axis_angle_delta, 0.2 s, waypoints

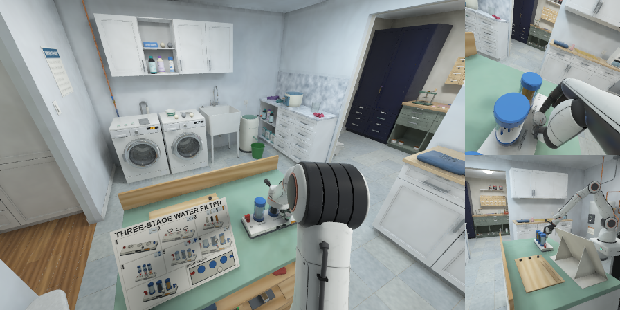R 624 -276 937, 28 -1 -96, 13 -99 5, 19, tips 22 39 177, 22 94 178, 9 64 89, -14 61 79, -31 59 72. Base. Camera 31 137 1644, 86 -18 -48, -20 -98 0

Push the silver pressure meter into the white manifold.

position: 0.1 -0.1 -0.1; rotation: -0.28 -0.95 -0.17 0.1; gripper: 1.7; thumb: 0.0 -0.1 0.0; index: 0.0 0.1 0.0; middle: 0.0 -0.1 0.0; ring: 0.0 0.0 0.0; little: 0.1 0.0 0.0
base: 0.0 0.0 0.0
